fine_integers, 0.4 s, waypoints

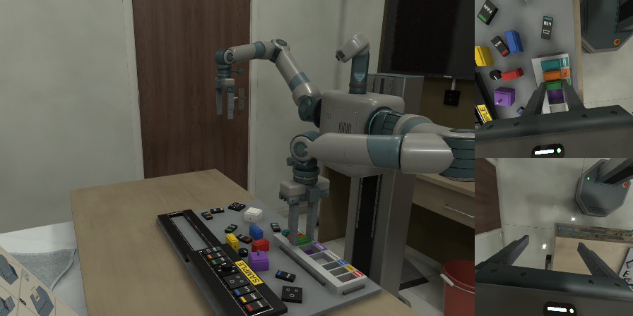R 384 -501 255, 0 0 -100, 0 100 0, 128. L 491 329 53, 0 0 -100, -100 -5 0, 44. Base. Camera 1018 1086 545, -39 -88 -28, -92 40 1
38368,-50129,25466,-1,-31389,-36,12800,49081,32925,5255,22750,-21645,81,4365,0,0,0

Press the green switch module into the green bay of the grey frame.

38321,-50125,25526,0,-31406,-27,12800,49089,32900,5333,22748,-21647,67,5565,6,12,0
